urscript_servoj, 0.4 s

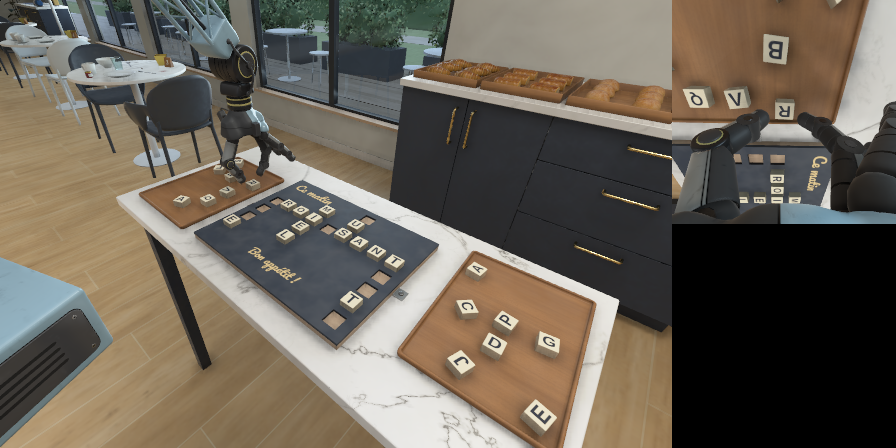R joints -24 49 -21 96 24 39 13, 758 115 57, 0 -1 -100, 93 -37 1, 38, tips 0 -32 175, 30 125 157, 0 29 178, -30 124 157. Torso joints 546. Camera 58 -404 485, 76 29 -58, 36 -93 1
servoj([-0.4204, 0.8534, -0.3600, 1.6745, 0.4170, 0.6893, 0.2326])
rq_move(192)
set_thumb([0.000, -0.032, 0.175])
set_index([0.030, 0.125, 0.157])
set_middle([0.000, 0.029, 0.178])
set_ring([-0.030, 0.124, 0.157])
set_torso([0.546])

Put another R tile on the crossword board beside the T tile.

servoj([-0.4157, 0.8571, -0.3553, 1.6739, 0.4202, 0.6823, 0.2286])
rq_move(191)
set_thumb([0.000, -0.032, 0.176])
set_index([0.030, 0.126, 0.156])
